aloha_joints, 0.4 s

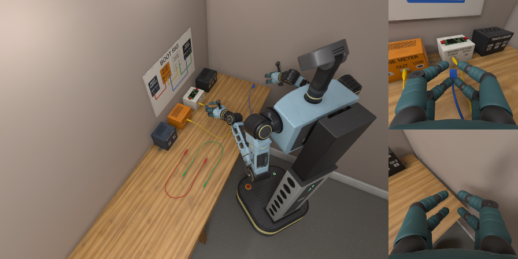R joints 10 27 -29 136 -5 -90 133, 488 -171 954, 79 -7 -62, -8 -100 0, 16, tips 19 -16 131, 19 16 131, -19 16 131, -19 -16 131. L joints -24 3 -6 133 -28 -44 119, 482 261 908, 91 22 -35, 24 -97 0, 14, tips 19 15 131, 19 -15 131, -19 -7 131, -19 9 132. Torso joints 686. Base. Camera -353 657 1945, 56 -19 -80, -42 -90 -8
[-0.415, 0.049, -0.105, 2.320, -0.492, -0.767, 2.071, 0.13, 0.019, 0.015, 0.131, 0.019, -0.015, 0.131, -0.019, -0.007, 0.131, -0.019, 0.009, 0.132, 0.169, 0.478, -0.514, 2.380, -0.086, -1.567, 2.315, 0.14, 0.019, -0.016, 0.131, 0.019, 0.016, 0.131, -0.019, 0.016, 0.131, -0.019, -0.016, 0.131, 0.686, 0.000, 0.000, 0.000]

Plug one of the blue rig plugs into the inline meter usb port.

[-0.457, -0.163, 0.003, 2.233, -0.864, -0.644, 2.310, 0.13, 0.019, 0.015, 0.131, 0.019, -0.016, 0.131, -0.019, 0.008, 0.123, -0.019, -0.004, 0.126, 0.169, 0.477, -0.515, 2.377, -0.087, -1.565, 2.315, 0.14, 0.019, -0.016, 0.132, 0.019, 0.016, 0.131, -0.019, 0.016, 0.131, -0.019, -0.016, 0.131, 0.687, 0.000, 0.000, 0.000]
